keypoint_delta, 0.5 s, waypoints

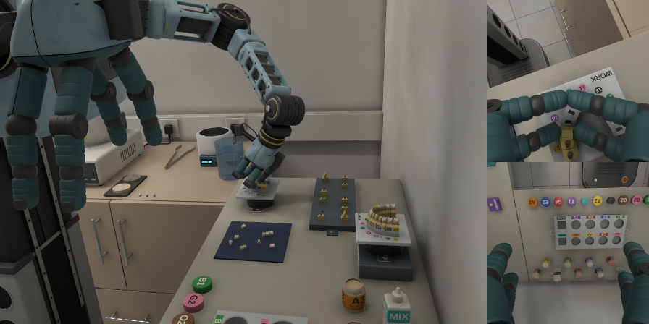R -127 114 333, 0 100 0, 23 0 97, 112, tips 19 -66 131, 19 66 131, -19 66 131, -19 -66 131. L -21 430 971, -42 87 25, 55 2 84, 0, tips 19 6 109, 19 -7 108, -19 -14 109, -19 14 109. Base. Camera 489, -3 36 93, 100 8 0

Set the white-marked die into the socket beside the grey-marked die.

R500500500t500500500i500500500m500500500r500500500 L500501500507501511493501489t500510501i500491501m500497500r500504500 B500500500
